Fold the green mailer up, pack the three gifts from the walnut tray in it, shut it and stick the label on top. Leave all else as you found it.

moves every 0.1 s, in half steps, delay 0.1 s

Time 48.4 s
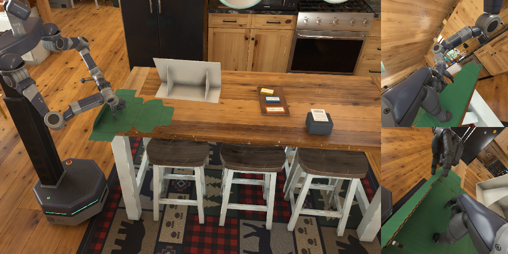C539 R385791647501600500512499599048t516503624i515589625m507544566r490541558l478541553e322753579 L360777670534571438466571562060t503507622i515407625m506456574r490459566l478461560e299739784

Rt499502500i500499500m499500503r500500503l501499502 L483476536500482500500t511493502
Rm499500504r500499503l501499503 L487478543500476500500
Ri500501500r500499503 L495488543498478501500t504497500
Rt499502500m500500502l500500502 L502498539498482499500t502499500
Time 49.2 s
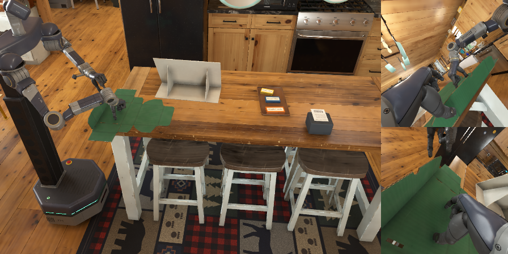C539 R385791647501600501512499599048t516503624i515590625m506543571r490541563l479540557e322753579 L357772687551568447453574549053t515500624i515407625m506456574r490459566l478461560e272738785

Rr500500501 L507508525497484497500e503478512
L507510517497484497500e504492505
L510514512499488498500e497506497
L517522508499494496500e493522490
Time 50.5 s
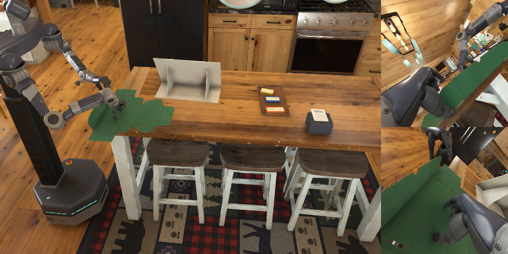C539 R385791647501600501512499599048t516503624i515590625m506543572r490540564l479540558e322753579 L362781695563561452451579537053t515500624i515407625m506456574r490459566l478461560e273741783

L505504496
hold
L504502499
hold
L504502499
L519500501
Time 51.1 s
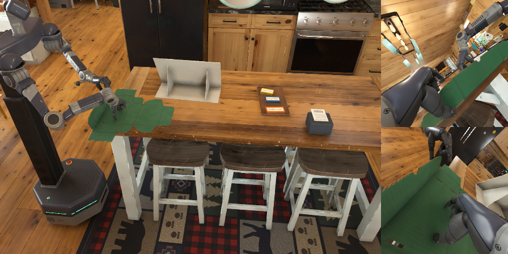C539 R385791647501600501512499599048t516503624i515590625m506543572r490540564l479540558e322753579 L362781694563561452451579537053t515500624i515407625m506456574r490459566l478461560e273741783

L538498502e533502505
L547496497500512500500
L547492489500528500500
L544490478500544500500
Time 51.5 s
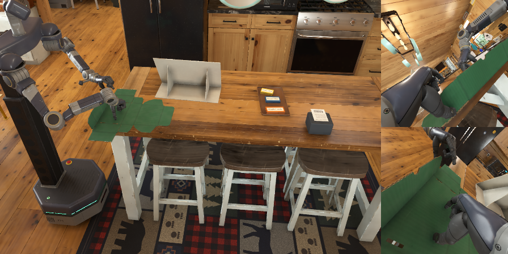C539 R385791647501600501512499599048t516503624i515590625m506543572r490540564l479540558e322753579 L369780694559561448454579541053t515500624i515407625m506456574r490459566l478461560e289736787

L540488466500556500500
L535488455500566500500
L526488445500572500500e647442445
L512492439498574501500t499498501e616482432
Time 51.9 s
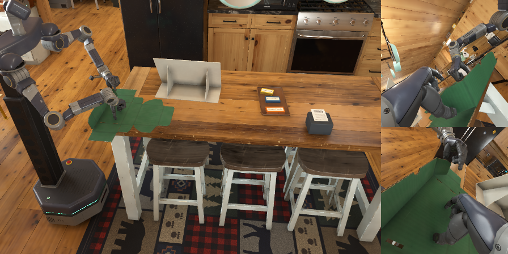C539 R385791647501600501512499599049t516503624i515590625m506543572r490540564l479540558e322753579 L376778686531562428476579557054t516501624i515407625m506456574r490459566l478461560e325717782

L499498438498572501500t499497501e594508428
L486502442500570500500e582518423
L475506447501566502500t499497500e571524420
L469508455501556502500t499497500e556518426
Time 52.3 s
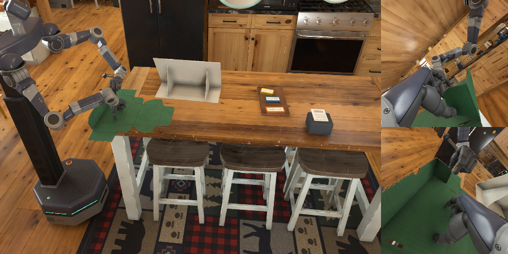C539 R385791647501600501512499599049t516503624i515590625m506543572r490540564l479540558e322753579 L374777675494561421505579561054t515501625i515407625m506456574r490459566l478461560e340718770

L465510462500546500500
L465510472500532500500
L470508483500520500500e519498470
L481506493500510500500t501499500e510494485
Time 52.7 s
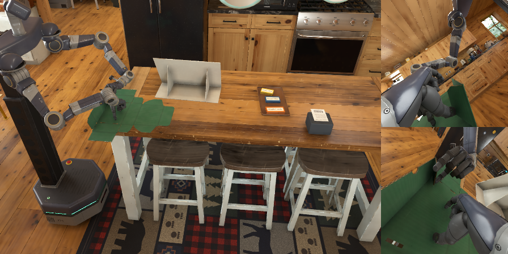C539 R385791647500600501512499599048t517503624i515590625m506543572r490540564l479540558e322753579 L364779666466562429527579555052t514499624i515407625m506456574r490459566l478461560e350721755

L491504496e505496495
L497502497e503500497
L502500499e499500502
L527494515502484499500e489492522
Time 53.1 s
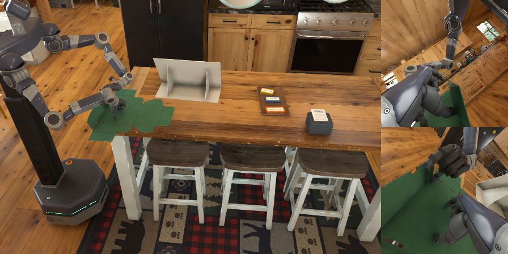C539 R385791647500600501512499599048t517503624i515590625m506543572r490540564l479540558e322753579 L362779666464562430529579554052t514499624i515407625m506456574r490459566l478461560e351720754

L556486536506464498500t502500500e473478551
L556480566510448497500
L533480588512438499500t501501500
L499490600508434500500t500501500
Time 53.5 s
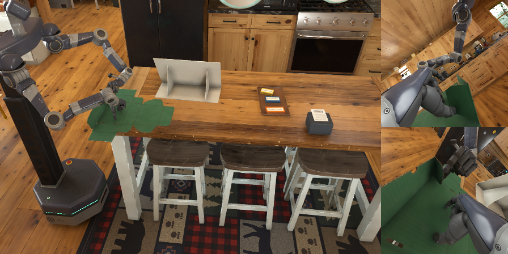C539 R385791646500600501512499599048t517503624i515590625m506543572r490540564l479540558e322753579 L371777673482565426516576563052t515498624i515407625m506456574r490459566l478461560e345716765

L470502600500436500500
L459508592493440498500
L461516584493446498500e350528556
L473532574493450498500e367538531
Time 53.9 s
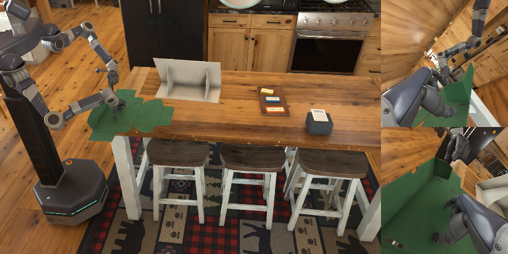C539 R385791647501600501512499599049t516503624i515590625m506543572r490540564l479540558e322753579 L367777697522565427482576563052t516499624i515407625m506456574r490459566l478461560e306716790

L485550566493454498500
L496556553496462499500
L507554540498472499500
L521536517500484500500
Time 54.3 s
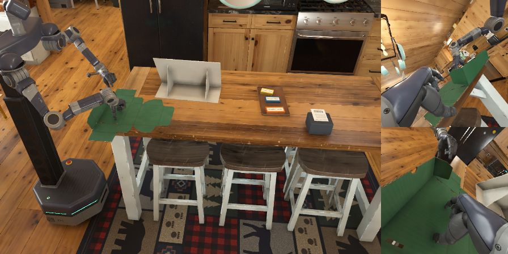C539 R385791647501600501512499599049t516503624i515590625m506543572r490540564l479540558e322753579 L365785710543562435466579552052t516499624i515407625m506456574r490459566l478461560e289725791

L533516499
L541504484
L542498478
L535482478511484509500
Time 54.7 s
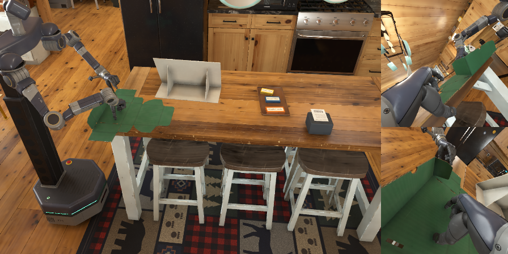C539 R385791647501600501512499599049t516503624i515590625m506543572r490540564l479540558e322753579 L371790711548562438463579549052t516499624i515407625m506456574r490459566l478461560e290731789

L528458480524466520500e465478510
L517444481531466529500e464470512
L513444473530476533500t499498500e482492503
L514446467528484534500e507512496
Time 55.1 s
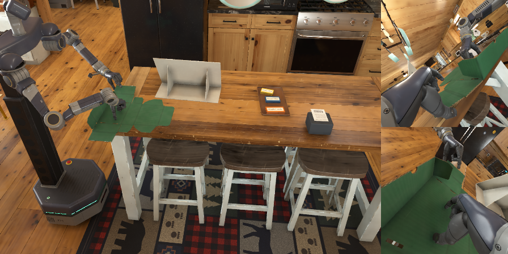C539 R385791647501600501512499599049t516503624i515590625m506543572r490540564l479540558e322753579 L377783708548576456444565551055t515501624i515407625m506456574r490459566l478461560e287728790

L510442454530500533500
L501444437529520531500t498496501e624412505
L497452428523532523500t499496501e633384492
Re492510502 L490460426514542515500t498495501e614380477
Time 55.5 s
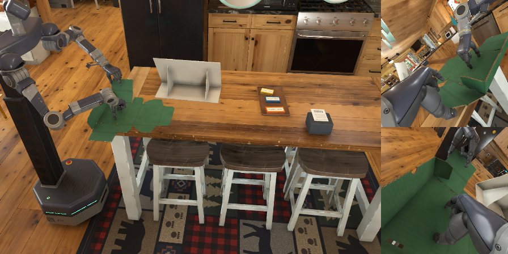C539 R385791647501600501512499599049t516503624i515590625m506543572r490540564l479540558e322753579 L376769697525594476433535565056t516503624i515407625m506456574r490459566l478461560e307713790

Re492510502 L490470434508546506500e582428473
L491480444502546501500t498495500e543516482
L488486449498546499500e523582485
L484490459496550499500t500496500e519596480
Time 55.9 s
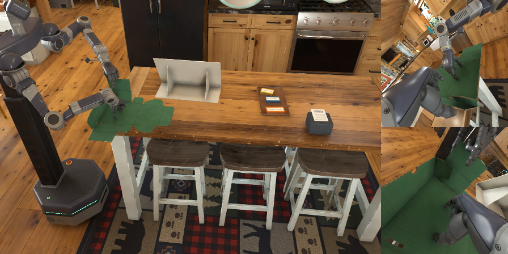C539 R385791647501600501512499599048t516503624i515590625m506543572r490540564l479540558e322753579 L372763684513596475458528586052t514499624i515407625m506456574r490459566l478461560e319712785

L483494476491558498500e514592475
L482496488489558499500t501498501
L490498494492536500500
Lt502499501
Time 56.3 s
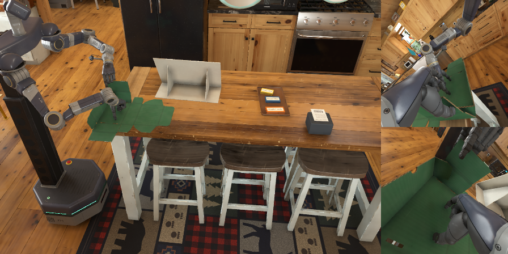C539 R385791647501600501512499599049t516503624i515590625m506543572r490540564l479540558e322753579 L368762679503594467491533594051t513498624i515407625m506456574r490459566l478461560e322726782

Lt502499500
Lt502500500
Lt502500500
Lt502500500
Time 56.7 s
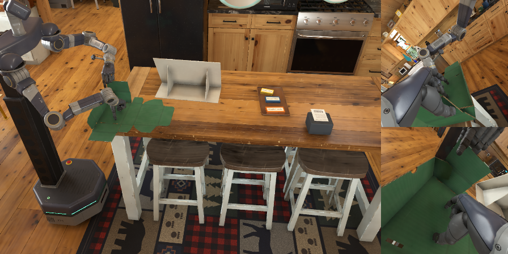C539 R385791647501600501512499599049t516503624i515590625m506543572r490540564l479540558e322753579 L368762679501594465496535594052t514498625i515407625m506456574r490459566l478461560e322727781

Lt502500500
L504502499
hold
hold
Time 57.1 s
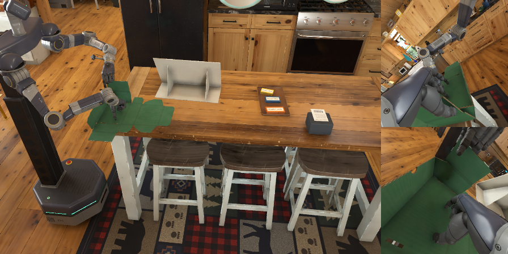C539 R385791647501600501512499599049t516503624i515590625m506543572r490540564l479540558e322753579 L368762679501594466496534594053t515499625i515407625m506456574r490459566l478461560e322727781

L505504555492518500500t501500500i501503500
L505506609484536500500t500501500i500510490e453542509
L505506621488528501500i501513484e454520515
L505508607502510499500i501511484e464494518
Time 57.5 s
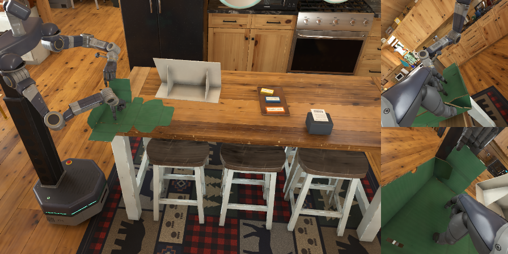C539 R385791647501600501512499599048t516503624i515590625m506543572r490540564l479540558e322753579 L368762693496591459510541591049t516500625i515416620m506456574r490459566l478461560e315733783

L511510584510502499500i501509491e478480517
L523510562515500500500t500496500i500500501
L558506530515500500500t500478500i501508498m500500498r500500498l501500498
L594502501514500498500t500496499i501505499m501500500r499500500l501500500e583470471
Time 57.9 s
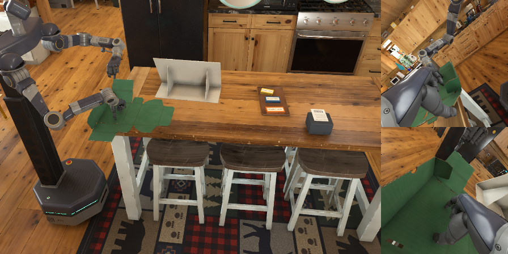C539 R385791647501600501512499599049t516503624i515590625m506543572r490540564l479540558e322753579 L370764709496593464512536593044t516500625i516425609m506456574r490459566l478461560e312730785

L628500481514500498500t500497494i500500498m500500501e612462448
L646500472512500499500t501497486i500501500m500500501r500500501l500500501e624462424
L631500464508500500500t500490483e611470413
L603506459506500498500t500491487e585480416
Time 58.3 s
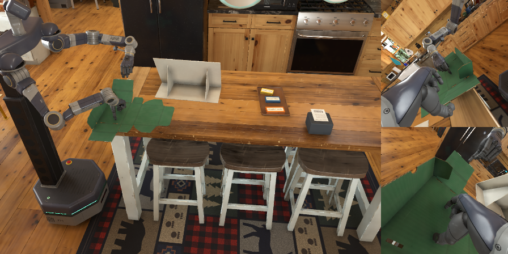C539 R385791647501600501512499599049t516503624i515590625m506543572r490540564l479540558e322753579 L399764707496596474512527596029t516487616i517428607m506456574r490460566l479461560e340721769

L564540455t500493494e555506431
L535582455t500496499i501506498m500500499r500500499l500500499e530534444
L520612459t501489497i503514494m500500497r500500497l500500497e515548450
L514618467t501498500i500499501m500500501r500501500l500501500e513548449
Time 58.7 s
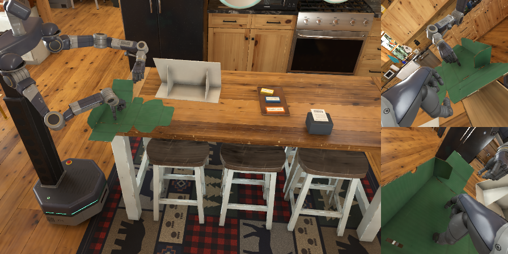C539 R385791647501600501512499599049t517503624i515590625m506543572r490540564l479540558e322753579 L411773699496597475513525596020t516479607i517431607m506456574r490460566l479461560e348724758

L507596479m500500501r500500501l500500501
L501564489t500503501m500500502
L498540494
L498526492
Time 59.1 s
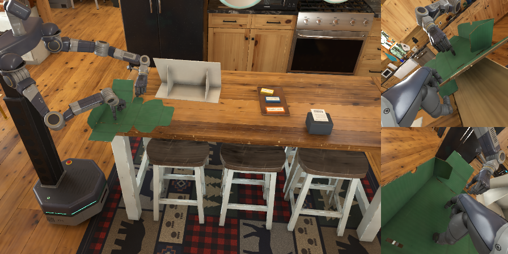C539 R385791647500600501512499599049t517503624i515590625m506543572r490540564l479540558e322753579 L412793694496597475513525596017t517476607i517431608m506456574r490460566l478461559e350732749

L499514488
L497514482500500500500
L496514478
L496512478
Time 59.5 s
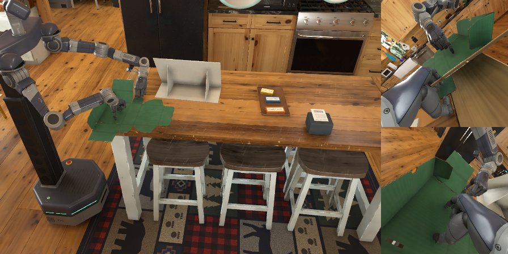C539 R385791647501600501512499599049t516503624i515590625m506543572r490540564l479540558e322753579 L412795692497597476512524596018t517476606i517430608m506456574r490460566l478461560e350734748

L498502486488500503500
L497490488478502504500
L496472487472502506500
L497456480470502504500
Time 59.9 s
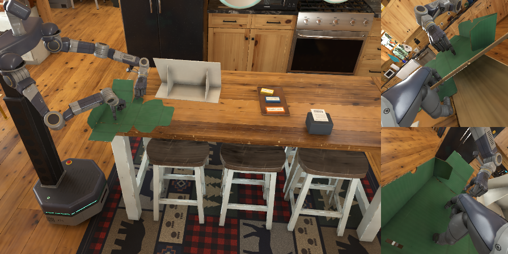C539 R385791647501600501512499599049t516502624i515589625m506543572r490540564l479540558e322753579 L412794691497596471512530595020t517478607i517430608m506456574r490460566l478461560e349735748

L495448468474502503500t501497498e501498502
L492450455482502503500t500496498
L490472441497502503500
L489498430506500500500t500497500
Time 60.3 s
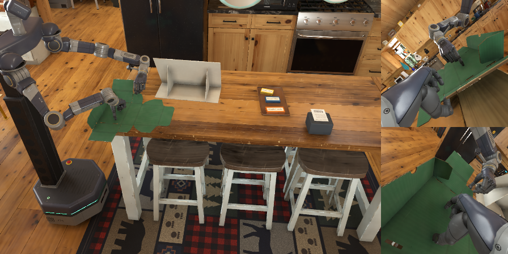C539 R385791647501600501512499599049t516502624i515589625m506543572r490540564l479540558e322753579 L411783687495589455512545588019t517477605i517430608m506456574r490460566l478461560e349735749

L490514426506500500500
L490526426
L494524433t501505504e509510473
L495518445t501502503e508504477
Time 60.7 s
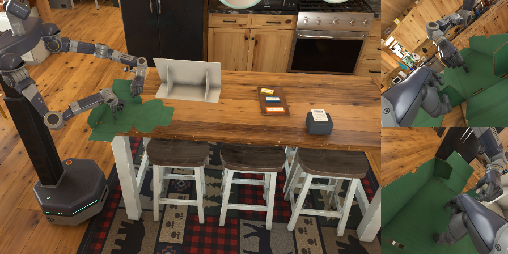C539 R385791646501600501512499599048t516503624i515590625m506543572r490540564l479540558e322753579 L409783671495591458512542590017t517475605i517430608m506456575r490460566l478461560e350736745

L493526452
L495532460t500501502
L498530471t500501501
L500524484
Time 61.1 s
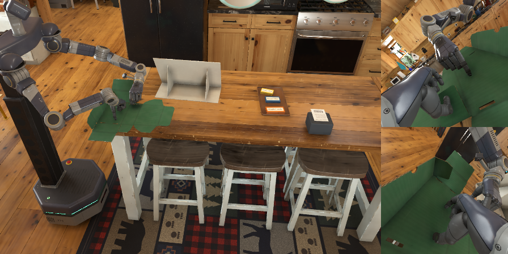C539 R385791646501600501512499599048t517503624i515590625m506543572r490540564l479540558e322753579 L408789662495591458512542590018t517477608i517430608m506456574r490460566l478461560e351738739

L500518492
L499508498t500500499
L503480520
L507452546t500499499
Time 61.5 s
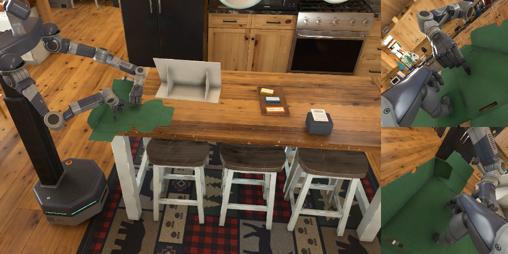C539 R385791647501600501512499599048t516503624i515590625m506543572r490540564l479540558e322753579 L408791661495591458511542590019t517477608i517430608m506456574r490460566l478461560e351739738

L509446568e496472551
L506454573502500499500
L492452552515490500500
L478444527527480501500
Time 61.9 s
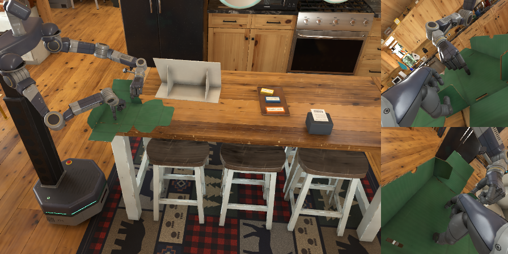C539 R385791647501600501512499599049t517503624i515590625m506543572r490540564l479540558e322753579 L409779675496591460510540591018t517477607i517430608m506456574r490460566l478461560e348732752

L471440514533474499500
L475454509527480499500e488438547
L488480503513490501500e497462519
hold
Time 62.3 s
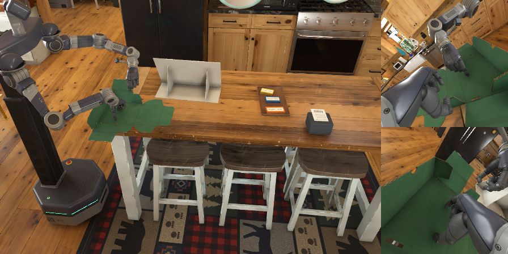C539 R385791647501600501512499599049t516503624i515590625m506543572r490540564l479540558e322753579 L403769679501598478497522597018t517477607i517430608m506456574r490460566l478461560e345723762

L501502498
hold
hold
L502500499
hold
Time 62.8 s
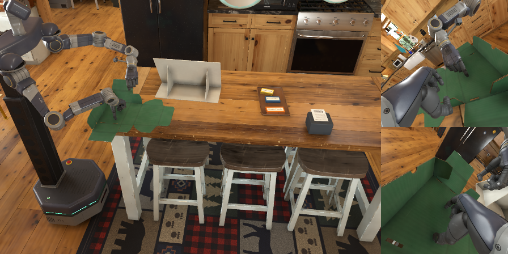C539 R385791647501600501512499599049t517503624i515590625m506543572r490540564l479540558e322753579 L403769679501598479495521598018t517477607i517430608m506456574r490460566l478461560e345721763

L502500499
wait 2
Lt500500501i500498502
Lt501505508i500491510m499499511
Lt501517516i501478516m498488533
Lt501529515i504472513m499459547
Lt498529508i505476505m501446538
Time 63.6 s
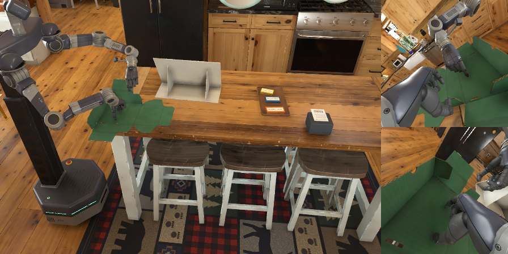C539 R385791647501600501512499599049t517503624i515590625m506543572r490540564l479540558e322753579 L403768679501598479495521598039t518487619i517414622m505452598r490460566l478461560e345721763

Lt498518501i506487500m502451517
Lt497508499i504494499m502472502
Li502498500
hold
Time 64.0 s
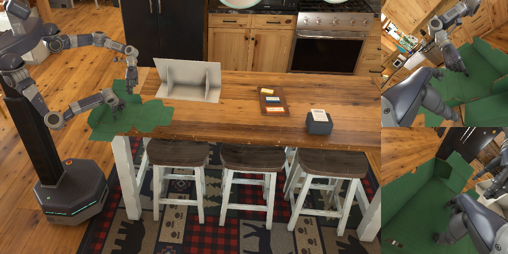C539 R385791647501600501512499599049t517503624i515590625m506543572r490540564l479540558e322753579 L403768679501598479495521598096t516511623i523395624m506398626r490460566l478461560e345721763

Rl500500501 L499500498t500499500i500503501m500502500
R496510495t499500501i500501500m500500501r500500501 L476500482507488502500t500491501i500512501m500511500
R496476495t499499501i500502500 L445500457517472501500t500486501i500513501m500512500
R483432478508512498500t499497500i500502500m500500502r500500501l501500501 L429498447519466501500t500492501i500510500m500511500
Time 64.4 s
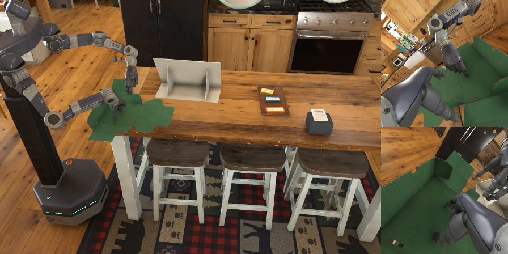C539 R385791646500600500512500599049t516503624i515591625m506543573r490540565l478539559e322752579 L400769677501599483489517598090t515506624i524402626m507401625r490460566l478461560e344717765

R457396452519526495500t499497500r500500501e444510449 L428496451515468502500t500495500e510412497
R432402428529540492500 L436502458511472503500t500494500i500503500
R416422415534550488500t500499500 L451514464509476504500t500499500i500501500
R419454431533548485500 L465524472507480504500t500499500m500501500
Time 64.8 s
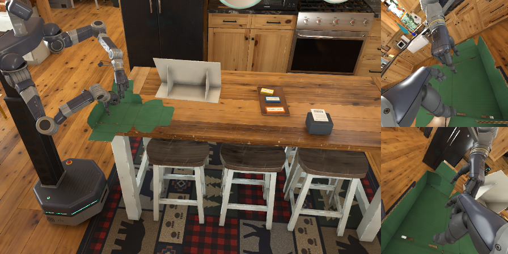C539 R378774637504599512529487595053t515500624i515593625m506543574r490540566l479539559e310756570 L388769668502600494469507595074t515498624i524409625m506408625r490460566l478461560e346703764

R431484459528538482500 L476528482505486503500
R437502476524532483500 L482530488502490501500
R444504484519528484500 L487526491502492501500
R456502490515522486500 L490520494502494501500e510490483
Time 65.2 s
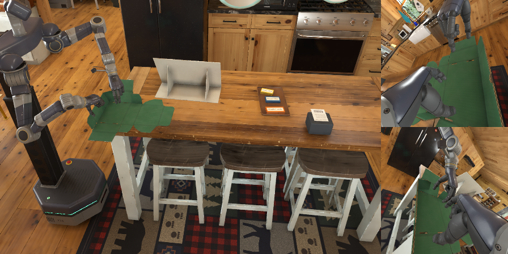C539 R361767626527591531555459573053t515500624i515593625m506543574r490540566l479539559e272778592 L382776663500600499458501591073t515497624i524409625m506409625r490460566l478461560e350695757

R464500491513516488500 L493516498500496500500
R468502490511516489500 L495516497500498500500
R468502490509516489500e525484674 L495516497500498500500
R467504495511514489500e520470633 L495516497500498500500
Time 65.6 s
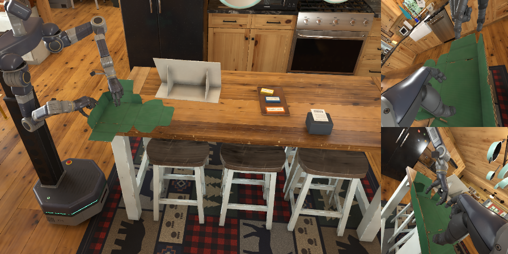C539 R355767624539585535559448562053t515500624i515593625m506543574r490540566l479539559e271781622 L381779662500600499455501589073t515497624i524409625m506409625r490460566l478461560e351695755

R465506493511516489500e509464607 L493516498502498499500
R457506489519524484500e502450612 L495524497502498499500
R455510488522530481500e495438609 L497532497
R473520493516530483500e486444585 L498536501
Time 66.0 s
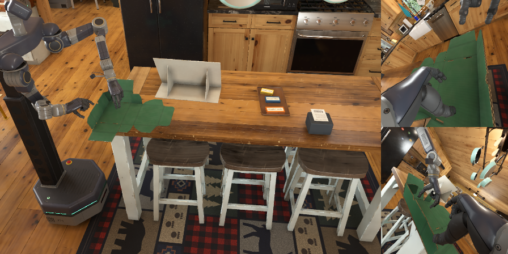C539 R348767621556574537561433542053t515500624i515593625m506543574r490540566l479539559e274768656 L380784662500600500454500589073t515497624i524409625m506409625r490460566l478461560e353698753

R498530499511526487500 L499534502
R513542501506518490500 L498530499
R518550499504514491500 L499526498
R524554495502508491500 L499522498e504514493
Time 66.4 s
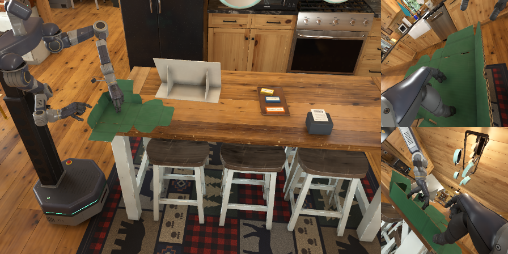C539 R348772621568566531560425527053t515500624i515593625m506543574r490540566l479539559e273762665 L380790662500600500454500589073t515497624i524409625m506409625r490460566l478461560e353702752

R525550491502502493500 L497522503e504508493
R518532491 L497524503t500498500m500497501e503512495
hold
R500502500500500500500 Lt501497500m500496501
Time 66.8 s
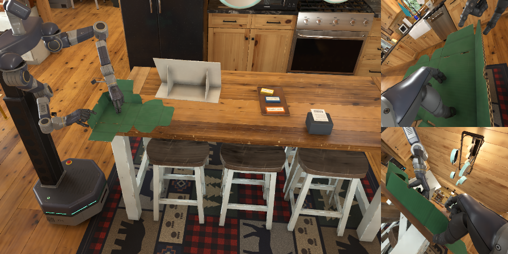C539 R352782619572562530557421524053t515500624i515593625m506543574r490540566l479539559e274763663 L380791661501600499454501589073t514500624i524410625m506412624r490460566l478461560e354702751

Lt501496501m500495501
R504498499 Lt501496501m500495502
R521496494 Lt501495501m500494502
R540492487500498500500 Li500499500
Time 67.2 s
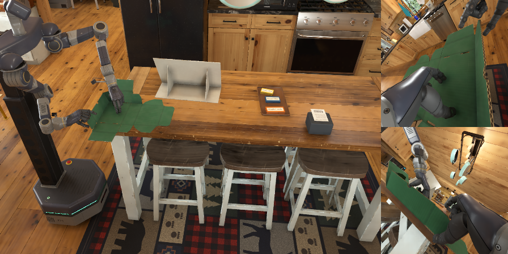C539 R353782620573562530557421524053t515500624i515593625m506543574r490540566l479539559e274763663 L380791661500600499454501589073t514499624i524410625m506412624r490460566l478461560e354702751

R549488490500486500500 Lt501495501
R548484499500470500500e502556416 Lt501495501m501493502
R541484507500458500500 Lt501494501
R537486515501452498500t499501500 Lm501492502
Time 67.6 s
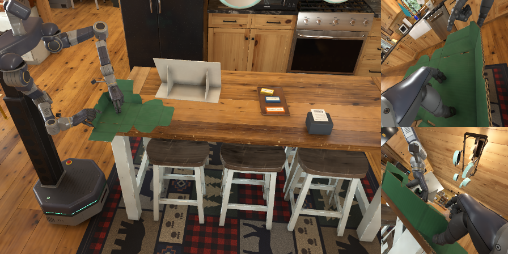C539 R363779619567562541553422533054t516499624i515593625m506543574r490540566l479539559e274775644 L380791661501600500454501589073t515499624i524409625m506411625r490460566l478461560e354702751

R531488522501452498500 Li500501500
R522494527500452500500t498502500
R518496528500452500500t498503500e498502314 Lm500491502
R516496535500448500500e533478327 Lt502493500
